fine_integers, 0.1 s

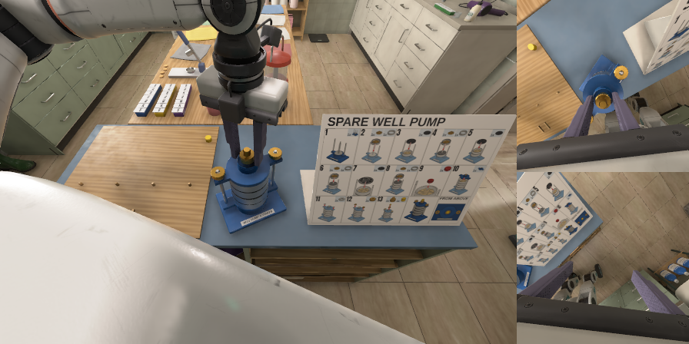R 361 -400 1201, 0 0 -100, -48 -88 0, 128. L 380 156 1044, 0 0 -100, 0 -100 0, 41. Base. Head 23 54. Camera 137 28 1364, 54 23 -81, 39 -92 0
36105,-39957,120070,-30445,7745,33,12800,37996,15612,104449,31397,-6,28,4131,0,0,0,3982,9496

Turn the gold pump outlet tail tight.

36116,-39948,120081,-30446,7745,31,12800,37991,15618,104446,31237,-3151,25,2231,0,3,1,3971,9484
